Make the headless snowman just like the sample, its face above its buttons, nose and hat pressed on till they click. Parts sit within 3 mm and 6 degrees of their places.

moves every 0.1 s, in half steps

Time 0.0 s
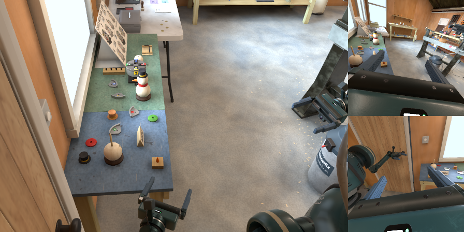C542 R614669436407508465465491593110e701714411 L504694385534507594594504466110e524727281

hold
B500499501
B501498503
B503496506
B505494510
B506491514
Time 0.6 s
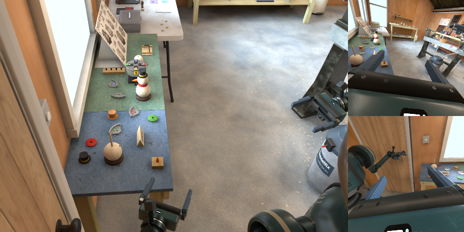C542 R613669437407508464463491593110e700714414 L504694385532507594594504467110e527727281

B507489517
B509487520
B510485523
B512483526
B513481529
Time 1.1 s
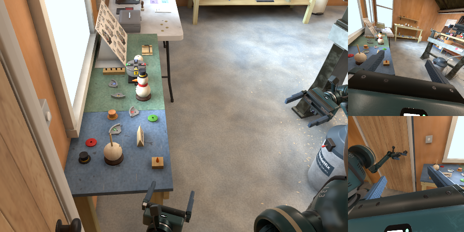C542 R611669442410508458457491590110e699714427 L505694383526507596596504474110e536727280

B515479532
B516477535
B517475538
B518474541
B519473543
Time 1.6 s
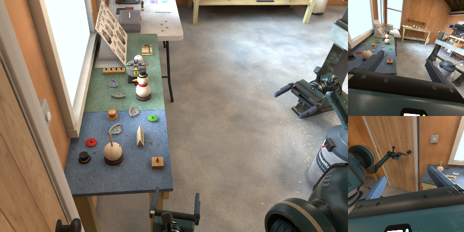C542 R604669453417508445444491583110e694714449 L508694379511507599599504488110e553727282

B521471545
B522469548
B523468550
B523467552
B524466553
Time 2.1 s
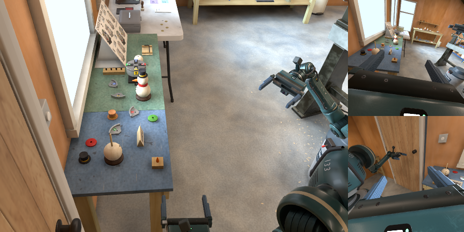C542 R594669465428508431430491571110e683714477 L513694374493507600600504506110e574727287

B526465555
B527464557
B527463558
B527463559
B528462560
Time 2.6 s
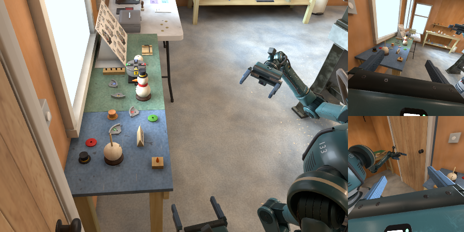C542 R579669476445508417417491555110e664714507 L520694370472507596596504527110e598727298

B528461561
B528461562
B529461562
B529461562
B529460563
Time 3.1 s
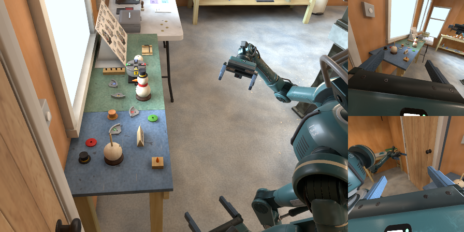C542 R561669484465508407406491534110e636714534 L527694368451507587587504549110e620727315

B529460562
B529461562
B529461561
B528462561
B527462560
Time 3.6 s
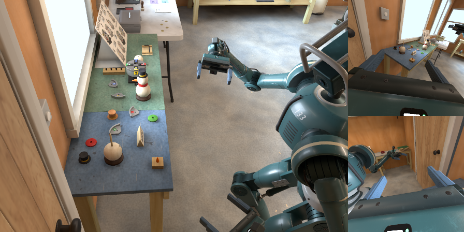C542 R542669488488508401401491512110e604714554 L535694367432507573574504567110e638727337

B527463559
B527463558
B526464557
B525465555
B525466553
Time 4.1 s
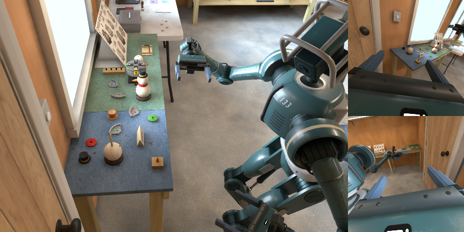C542 R523669488509508401401491490110e570714565 L543694368418507557557504582110e649727361

B524467551
B522468549
B521470547
B521471546
B520473543
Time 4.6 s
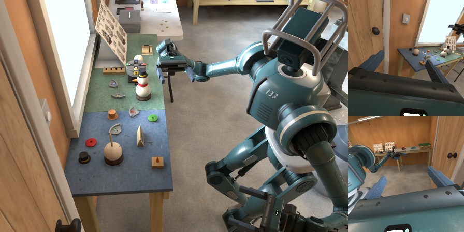C542 R508669484527508404404491472110e539714569 L549694370409507541542504591110e655727382

B518474540
B516476537
B515478535
B514480532
B513481529
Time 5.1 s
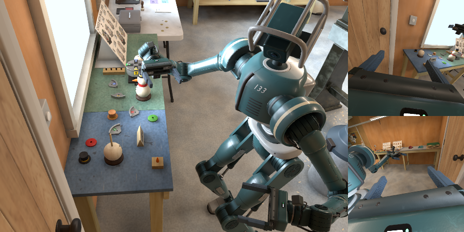C542 R497669480540508409409491460110e517714568 L554694372404507528529504596110e657727399

B512483525
B510485522
B508487519
B507489517
B506492513
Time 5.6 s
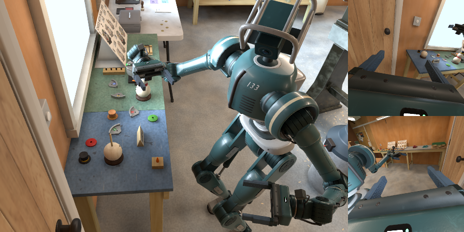C542 R491669477547508412413491452110e503714566 L556694374402507521521504598110e656727409

B504494510
B503496506
hold
hold
hold
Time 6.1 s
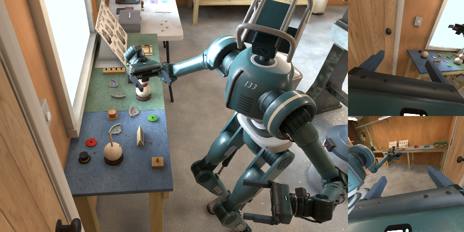C542 R489669475549508413413491451110e500714565 L556694374402507519519504598110e656727411

hold
hold
R468522502519518493460
R434544507539534489500
R421552512547542486500
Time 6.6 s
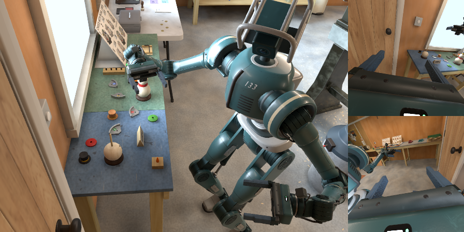C542 R483674476539519410408501461100e499711570 L556694374402507519519504598110e656727411

R423552514549544486500
R427554514547546488500
R428556518547546488500
R428558520545546488500
R426560522545546490500
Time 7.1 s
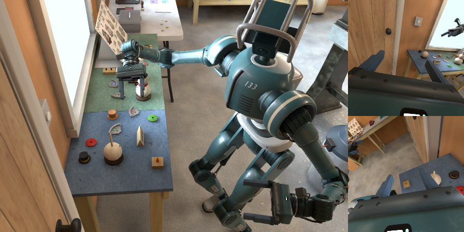C542 R463689480506555417402521506070e497699577 L556694374402507519519504598110e656727411

R424566524543548490500
R423570526539548491500
R423576528533548492500
R423580528527546492500
R423586526520542495500
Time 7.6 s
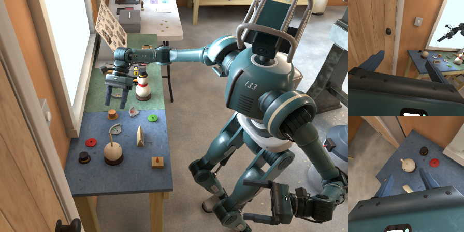C542 R442709487482580443417519553070e494695574 L556694374402507519519504598110e656727411

R424588524512540498500
R428590520504538501500
R431592515503538506500
R433596509504540512500
R436594504504542518500
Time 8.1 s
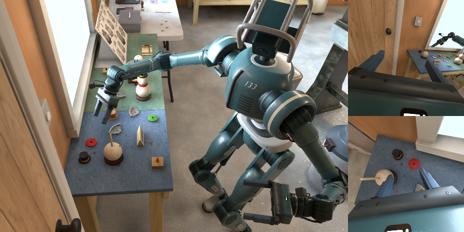C542 R423733493461583459442513580070e494701569 L556694374402507519519504598110e656727411

R443584499507538519500
R453566496508532517500
R467546492506524515500
R481530492504516512500
R489518495501508506500
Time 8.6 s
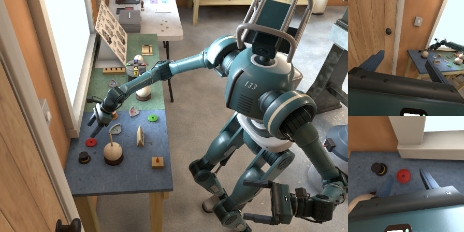C542 R412748492442578476463501593070e495708560 L556694374402507519519504598110e656727411

R496510497501504504500
R498504498
hold
hold
R500500500
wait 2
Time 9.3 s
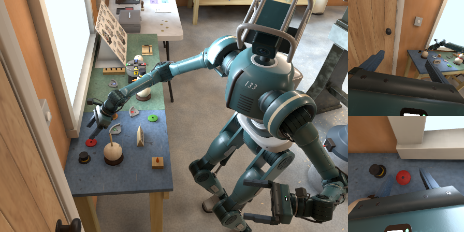C542 R411750492439577478466500594070e495709559 L556694374402507519519504598110e656727411

R499516490
R498532482
R499542478
R498538484
R498532488
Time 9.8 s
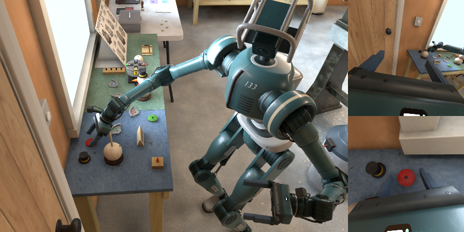C542 R411759488440577478466500594070e495711554 L556694374402507519519504598110e656727411

R499524494500500500470
R501516496
hold
R500502502
hold
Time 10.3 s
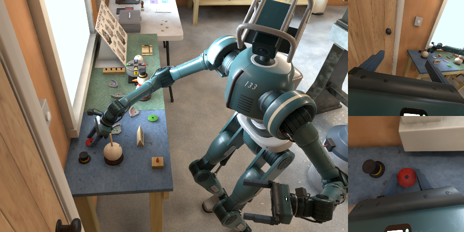C542 R411761487440577478466500594050e496712553 L556694374402507519519504598110e656727411

hold
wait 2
R500474500
R502446502
R510428503500500498500
R521426505502498498500
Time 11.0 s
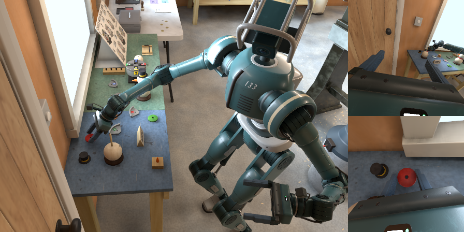C542 R412752487440577478466500594050e495709556 L556694374402507519519504598110e656727411

R536422509503494496500
R550420510503492494500
R560422508503490494500
R565426504503490494500
R570432495503488494500
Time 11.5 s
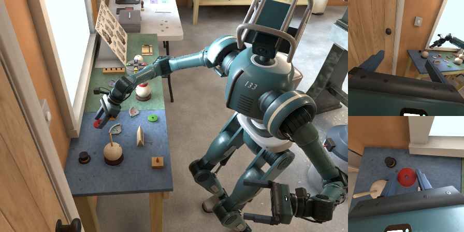C542 R425731490445580476459499591050e494703565 L556694374402507519519504598110e656727411

R577438484501488494500
R579452471499486496500
R579464459498486500500
R569476455497486504500
R557486456495486507500
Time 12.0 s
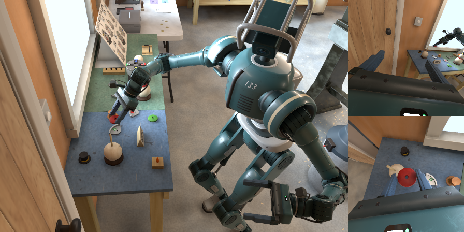C542 R445719482449580469449500586050e493701566 L556694374402507519519504598110e656727411

R538494465495488507500
R523498475497492504500
R512498486498496502500
R507500493498498502500
R503500496
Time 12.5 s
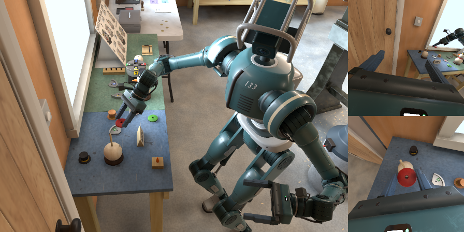C542 R451718476448577464443500582050e494703565 L556694374402507519519504598110e656727411

hold
hold
hold
hold
R479502481
R460502459
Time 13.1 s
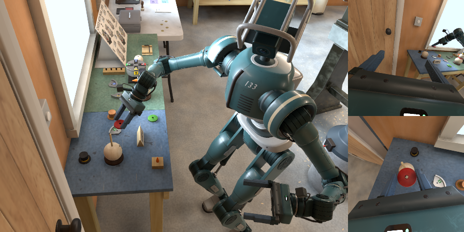C542 R448719473448577463443500582050e493703563 L556694374402507519519504598110e656727411

R453504452
R458506459
R470510472
R484514482
R493522493
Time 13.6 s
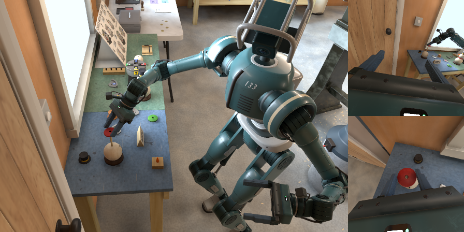C542 R440721465448577464443500582050e491702553 L556694374402507519519504598110e656727411

R498530498
R498542502
R500554500500500500500
R500560500
R500558500
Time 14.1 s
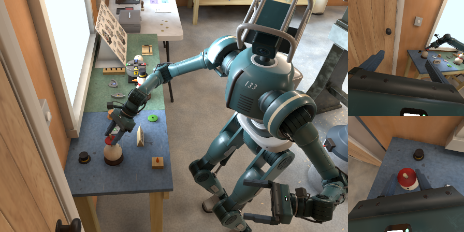C542 R440734465447577463443500582050e493707554 L556694374402507519519504598110e656727411

R500546500
R500534500
R500518500
R500508500500500500520
hold
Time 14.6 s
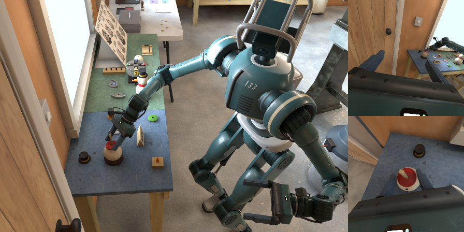C542 R440741465447577463443500582059e495710554 L556694374402507519519504598110e656727411

hold
hold
hold
hold
R522470515
R542438531
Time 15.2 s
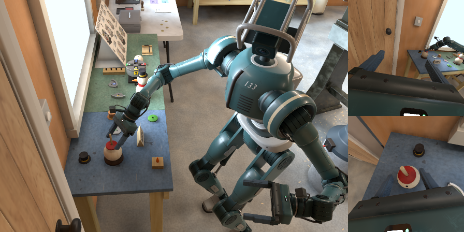C542 R443736467447577463443500582070e495710556 L556694374402507519519504598110e656727411

R549424538
R546430540500500500508
R525440549502504500500
R500452561506506497500
R469468575508510497500
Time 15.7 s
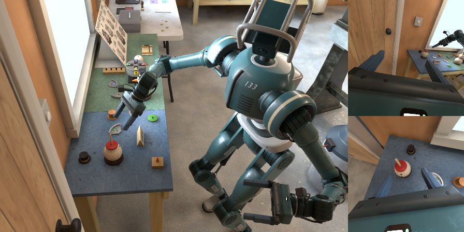C542 R449720480447578467445499584078e494704566 L556694374402507519519504598110e656727411

R449482585508514497500
R442490592508514497500
R442490594508514497500
R446490598506512497500
R449492600506512499500
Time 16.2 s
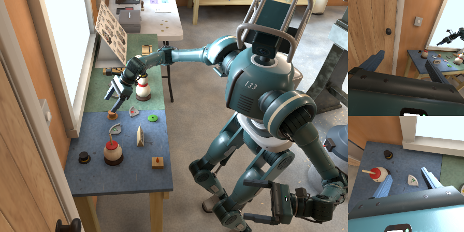C542 R434718505445581478456494590078e497698579 L556694374402507519519504598110e656727411

R453494601506510499500
R455494601506510497500
R457494602504508497500
R461496602504506497500
R465498603
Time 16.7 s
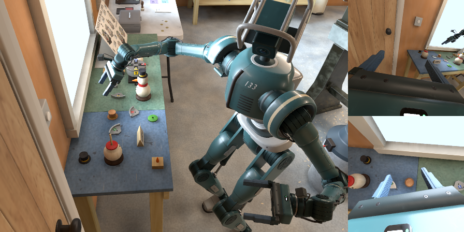C542 R423716533446583486462491592078e503692591 L556694374402507519519504598110e656727411

R467498603502504500500
R469498605502504500500
R473498604
R478502606500502498500
R480502608
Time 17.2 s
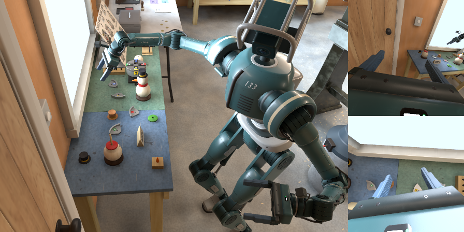C542 R415716561446583487465491593078e510687600 L556694374402507519519504598110e656727411

R484506605
R486506607500502500500
R492508608500504498500
R496510607500504498500
R500514607498504500500
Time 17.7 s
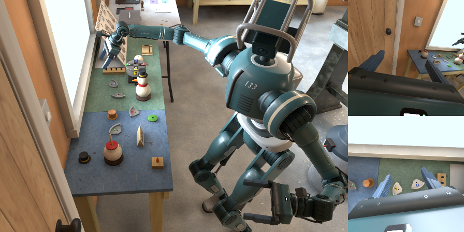C542 R413719590447584488467492594078e515683605 L556694374402507519519504598110e656727411

R506516606498506500500
R512518605498510500500
R516520605498512500500
R522522604498512500500
R527526601498514500500
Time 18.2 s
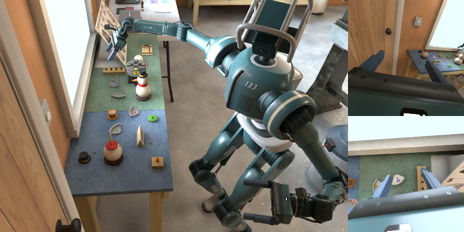C542 R417724618446584491475494597078e520680609 L556694374402507519519504598110e656727411

R533528601498518500500
R539532596498518500500
R546536591496520501500
R552538586496522503500
R559538581498522502500
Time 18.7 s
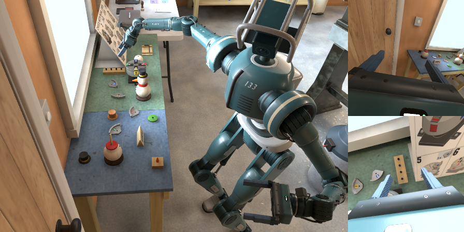C542 R429733643444583499494497600078e527673613 L556694374402507519519504598110e656727411

R564540576498522500500
R568544570496522501500
R569546564496520503500
R566540554498518502500
R558534541498516500500
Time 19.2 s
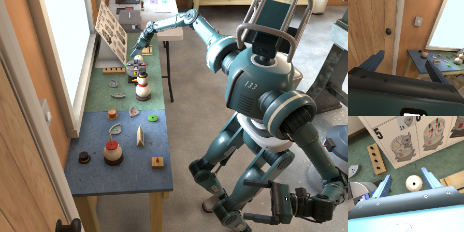C542 R447744660443582508512499599078e531665615 L556694374402507519519504598110e656727411

R542524529498512500500
R524516517498508500500
R513510510
R507506505
R504504501
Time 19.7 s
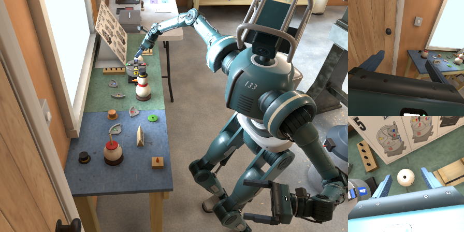C542 R453748664444582510517500598078e533665616 L556694374402507519519504598110e656727411

hold
hold
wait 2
R496516497
R491532493
R491542491
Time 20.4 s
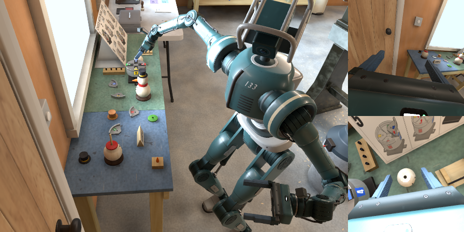C542 R452751663444582510517500599078e532667615 L556694374402507519519504598110e656727411

R494540497500502500500
R498540498
R500536500500500498462
R500526500
R500514500
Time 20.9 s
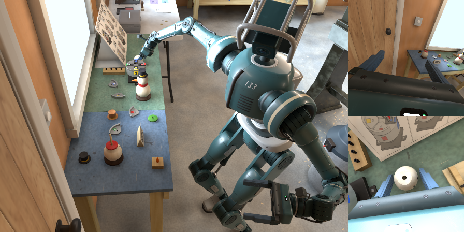C542 R451761663444583510517500598064e529675614 L556694374402507519519504598110e656727411

R500506500
hold
hold
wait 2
R498470498
R494440497498502500500
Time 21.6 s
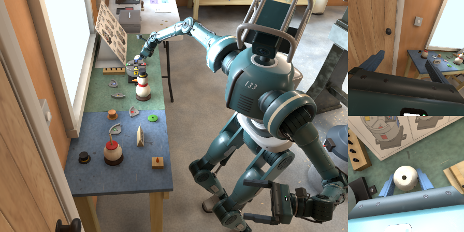C542 R451759662445583510517500598055e529674614 L556694374402507519519504598110e656727411

R480424488492502503500
R462430473482502502500
R444434459474502501500
R433436448468502502500
R431438438466504504500
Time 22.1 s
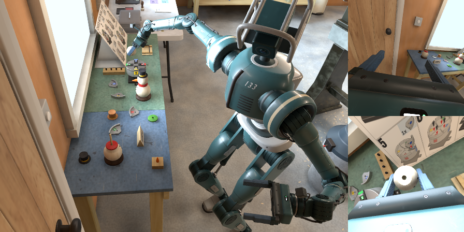C542 R439741654443582497520518596055e528672614 L556694374402507519519504598110e656727411

R435440432466506502500
R440442425468506500500
R445448416470506500500
R450450412472504500500
R456450407473504497500
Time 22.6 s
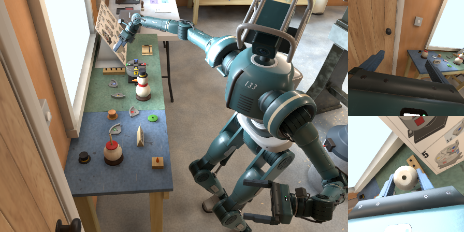C542 R423726633442578476524545586055e521678610 L556694374402507519519504598110e656727411

R459454403475504495500
R462456398477504495500
R468460397479502495500
R474464396479502493500
R476466394481502492500
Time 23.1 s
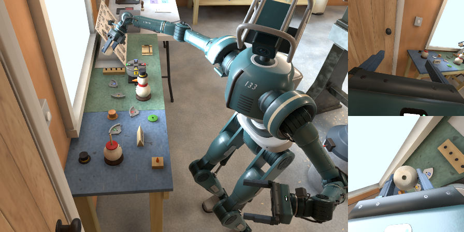C542 R414714606445574462530560574055e516679606 L556694374402507519519504598110e656727411

R480466394485502492500
R484470391487502490500
R486472393489500489500
R490474390491500489500e473498477
R494476390491500489500
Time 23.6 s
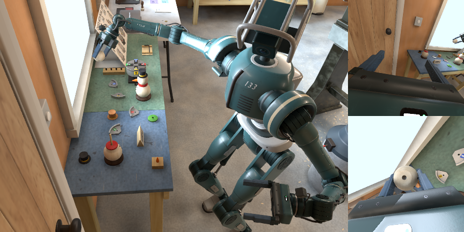C542 R410707580450574455536565567055e510680601 L556694374402507519519504598110e656727411

R496478390492500489500
R498482391496500488500
R502484391498500488500
R504484391499500490500
R506488390501500490500
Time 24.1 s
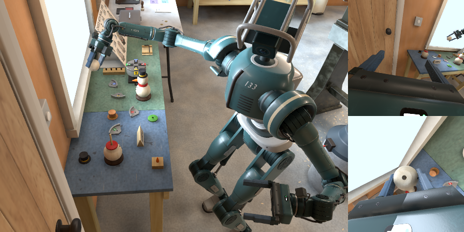C542 R409701548459577452544563564055e502680592 L556694374402507519519504598110e656727411

R510490390505500489500
R512490390507500489500
R514492391507500491500
R518496393509500491500
R520498392513500492500
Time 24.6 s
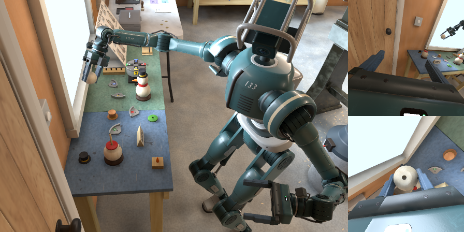C542 R413699518466584457550555567055e492679578 L556694374402507519519504598110e656727411

R522500394515502494500
R527504396515502494500
R531506397518504496500
R533508399522504497500
R540512402524504499500
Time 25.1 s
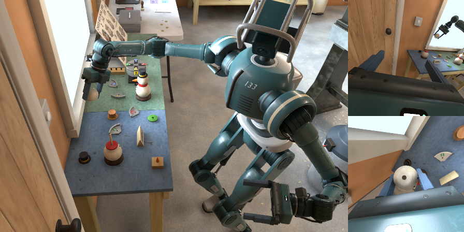C542 R420701490469591472554541574055e485675557 L556694374402507519519504598110e656727411

R544518407526506501500
R547522413531508504500
R550524419533508506500
R555528428533506508500
R559532440534508510500
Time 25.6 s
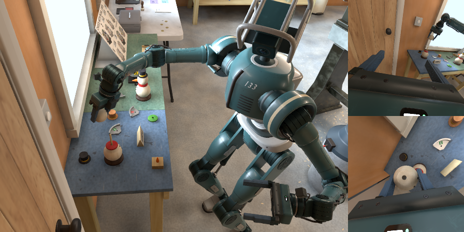C542 R433707467465594501557521579055e485672533 L556694374402507519519504598110e656727411

R562534453536508511500
R562536464534506512500
R555534475530504510500
R546530484525504509500
R535520489519504508500e514502466
